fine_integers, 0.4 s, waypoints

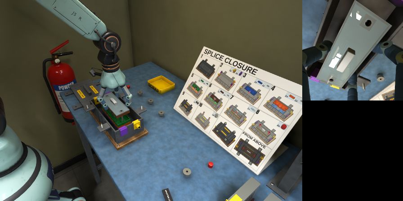R 366 -5 106, 0 0 -100, 100 0 0, 71, tips 0 -46 148, 37 21 147, -37 21 146. Base. Camera 121 -600 581, 46 66 -60, 81 -59 -2
36631,-476,10615,-22204,-22190,1,7072,0,-4565,14771,3655,2110,14671,-3659,2109,14643,0,0,0

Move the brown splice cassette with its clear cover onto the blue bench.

37268,-1380,13485,-22158,-22154,-12,5582,0,-3115,14529,3050,1067,14479,-3057,1063,14450,-21,-12,0
